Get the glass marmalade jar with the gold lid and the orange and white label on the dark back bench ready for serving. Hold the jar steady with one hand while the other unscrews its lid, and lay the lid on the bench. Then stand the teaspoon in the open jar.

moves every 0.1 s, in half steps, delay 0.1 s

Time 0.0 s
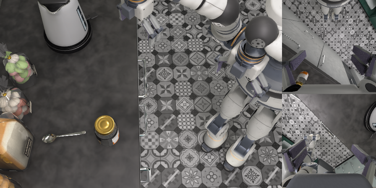C563 R495704415500600500428500569120e555679411 L563704367500600500572500431120e620678349

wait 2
R500504500501498497500
R500510500504492494500
R501518497505488491500e495500502
R501524497508484488500e494500505
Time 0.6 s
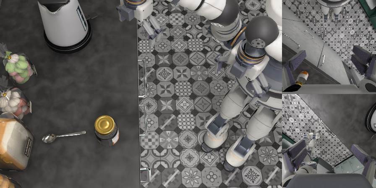C563 R495705415503600502426501567120e554679411 L563704367500600500572500431120e620678349

R503528497509478485500e490500507
R503534497510472482500e485502505
R504536494511466480500e483502506
R506538493513460476500e481504506
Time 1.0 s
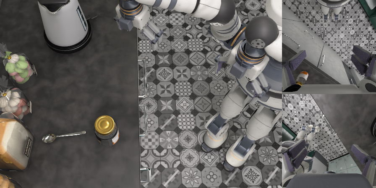C563 R496711414511599508417505556120e552679412 L563704367500600500572500431120e620678349

R507538492513456475500e480504509
R507540490513450475500e480504509
R506536489513444475500e481502511
R506534484513438475500e478504510
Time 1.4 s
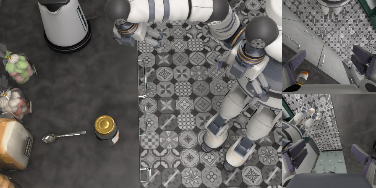C563 R497720412525594525405519523120e548680414 L563704367500600500572500431120e620678349

R504530480511434475500e479504512
R500526476509428476500e477506512
R498518470505426478500e480504514
R495514465503422481500e481502515
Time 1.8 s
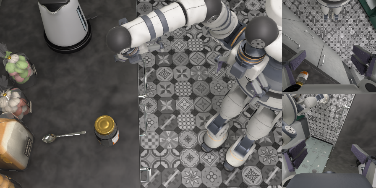C563 R498726408523586545409536478120e543681416 L563704367500600500572500431120e620678349

R495506459500418485500e482500519
R491498451498420490500e480502520
R490492448495428498500e479502522
R489488446488444508500e475502531
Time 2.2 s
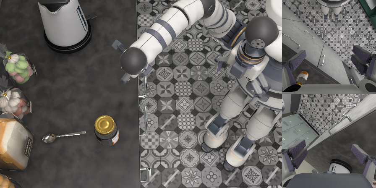C563 R496726399503585553439544434120e539681419 L563704367500600500572500431120e620678349

R486490449478478523500e464506542
R484496459465518533500e456512553
R483504472458550534500e455516555
R484506485456566529500e458518554
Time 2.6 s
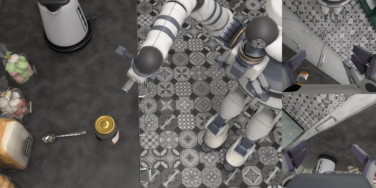C563 R493725390483591538439521423120e532683427 L563704367500600500572500431120e620678349

R486504489456572524500e461520550
R488502492458574519500e464522547
R489498494460572514500e469522543
R489498496460570509500e472522541
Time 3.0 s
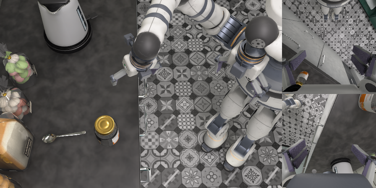C563 R490725387481597518408489463120e525686437 L563704367500600500572500431120e620678349

R490496498463568506500e474524540
R489490500465566505500e477522537
R489490500466562502500e481520535
R489492500469556499500e482522532
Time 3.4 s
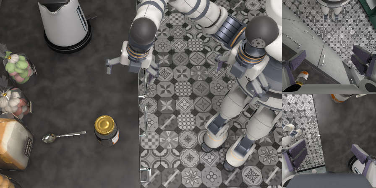C563 R488724387481598501403481514120e519691445 L563704367500600500572500431120e620678349

R490490502471552498500e485520529
R491488504474548496500e487518525
R493490503477540497500e490516522
R493490503479534498500e492514521
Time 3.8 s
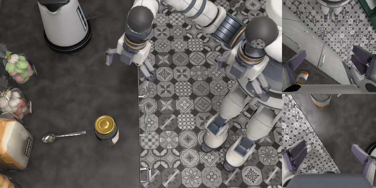C563 R486721388480597488415489551120e516695451 L563704367500600500572500431120e620678349

R495492502483528497500e492514517
R495492502488522497500
R496496502490516498500
R498498501495508498500
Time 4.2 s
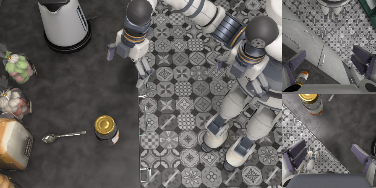C563 R485720388479596481426497568120e515697455 L563704367500600500572500431120e620678349

hold
R500500500500500500500
hold
hold
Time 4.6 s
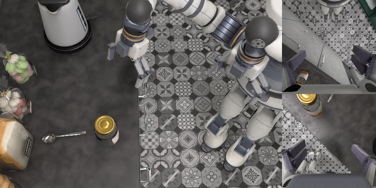C563 R485720388479596480428499569120e515698456 L563704367500600500572500431120e620678349

hold
R502496490492526497475 L472514491506480513500
R504494480483554492500 L443530480514456527500e512508459
R507492471475576489500e500498491 L420542468525438535500e509524428
R506492469470586487500e497502488 L408544462531432541500e507538409
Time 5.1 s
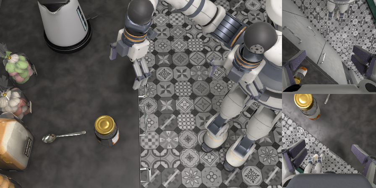C563 R485719386477595479442504581120e516697455 L558707365491600503581509442120e621679346

R507490466467590484500e494504487 L402546463539430542500e512540414
R507490466466592482500e496502486 L403546465545430541500e518536428
R507490466462592480500e501498487 L402544463550432539500e520534438
R507492466462590480500e498502486 L404546462556436536500e514538443
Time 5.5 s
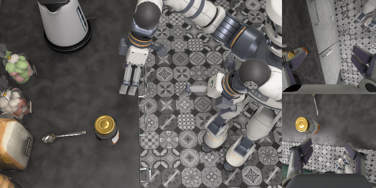C563 R486717380472592474503528596095e515697452 L538717358460590516591541493120e623686330

R507490466460590479500e499500487 L404546462564440535500
R507490466459590477500e501496488 L404544462568444533500
R509488465456588476500e499500487 L404544462573450531500
R507490466459584477500e500500485 L404546462577456529500
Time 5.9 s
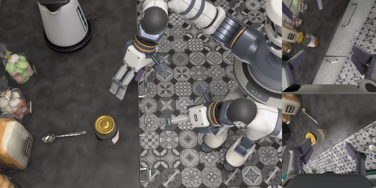C563 R488715373467589469563546562095e515696449 L518726351432569527571550550120e623694320

R505494472464570479500 L405548459580460527500
R504494479471552485500 L408542460580466526500
R504496489482528490500 L422536467569476522500
R501500497494510496500 L438530473557484518500
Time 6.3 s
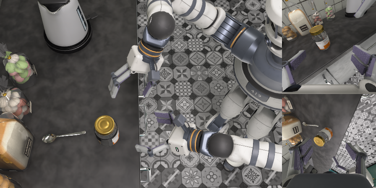C563 R489713367462585464589544510095e516695447 L499735343414537535544521587120e615711312

R500500500 L463520481534490511500
hold
L500498500502498504500
hold
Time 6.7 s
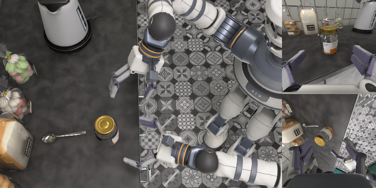C563 R489713366462585464590543505095e516695447 L490740340409522536537500593120e610726310

hold
hold
L480504509500500500490
L459510516
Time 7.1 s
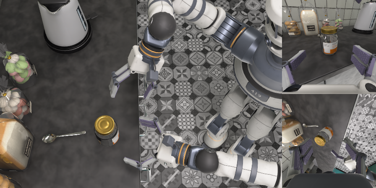C563 R489713366462585464590543505095e516695447 L490740340409521536536500593120e610726310

L444516523
L443514524
R500500500 L441514524
L441514524
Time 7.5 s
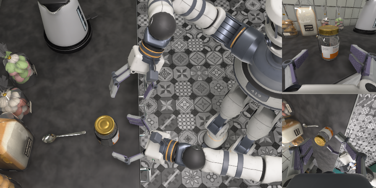C563 R489713366462585464590543505095e516695447 L481742344409521536537500593110e600730317

L446514522
L455510518500498500460
L474506510500498500460
L490502502501498502461
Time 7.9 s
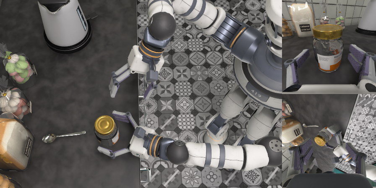C563 R489713366462585464590543505095e516695447 L470745348409521536537500593100e590736330

L497500499
hold
hold
hold
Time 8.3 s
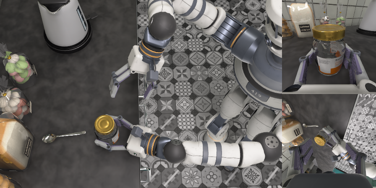C563 R489713366462585464590543505095e516695447 L469745349409520536536500593070e588736332

hold
R497500497 L500498500496500502500
R484506483505500496500 L499484498485500516500
R468514468508500490500 L501468497472502530500
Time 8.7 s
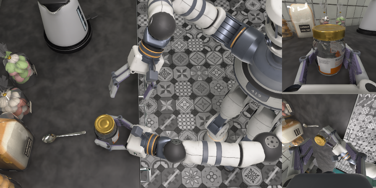C563 R489713366462585464590543505095e516695447 L469745349409520535536502593069e589736331

R457520458512500488500 L502470495464500538500
R453520455512500488500 L502482495466500537500
R455516459511500491500 L502494499480500524500
R462514464507502492500 L500498500493500510500
